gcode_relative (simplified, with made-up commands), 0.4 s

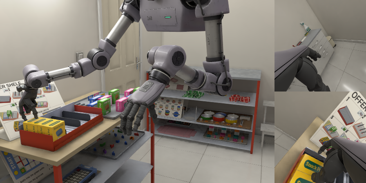R 555 -406 130, -18 25 -95, 38 -87 -30, 38, tips 14 12 124, 24 85 126, 5 45 63, -12 43 56, -28 40 51. L 380 280 268, 0 0 -100, -100 0 0, 96, tips 15 12 123, 26 -105 124, 5 -106 125, -16 -106 122, -40 -102 103. Base. Camera 799 885 558, -54 -80 -25, -83 56 -1

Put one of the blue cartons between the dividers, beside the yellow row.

T1 G91 G1 X-32.6 Y-24.8 Z8.8 A-5.5 B-4.7 C11.2 S30.7
T1 M100 (thumb) 0.0 3.6 0.0
T1 M100 (index) -1.1 -7.5 0.0
T1 M100 (middle) 0.0 -2.4 9.5
T1 M100 (ring) -0.2 -1.1 5.0
T1 M100 (little) -0.2 -1.1 4.0
